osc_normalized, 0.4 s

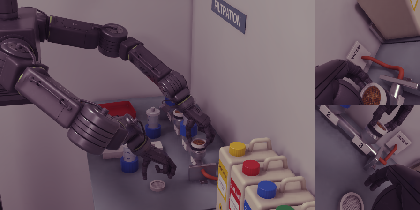R 456 -190 45, 0 0 -100, 100 1 0, 64, tips 12 1 104, 20 77 105, 6 77 105, -9 34 55, -18 33 50. L 604 -122 111, 0 0 -100, -83 56 0, 42, tips 13 -13 104, 20 -67 105, 5 -68 105, -8 -34 52, -17 -34 47. Base. Camera 203 -1435 846, 18 90 -41, 98 -20 0

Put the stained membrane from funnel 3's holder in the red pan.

[0.006, 0.004, -0.168, 0.000, 0.000, 0.000, 0.01, 0.000, 0.086, 0.000, 0.000, -0.086, 0.000, 0.000, -0.080, 0.000, 0.000, 0.000, 0.000, 0.000, 0.000, 0.000, -0.020, 0.020, 0.163, -0.024, -0.050, 0.028, 0.33, 0.000, 0.000, 0.000, 0.000, 0.000, 0.000, 0.000, -0.007, 0.002, 0.000, 0.000, -0.009, -0.003, 0.003, -0.007, 0.000, 0.000, 0.000]
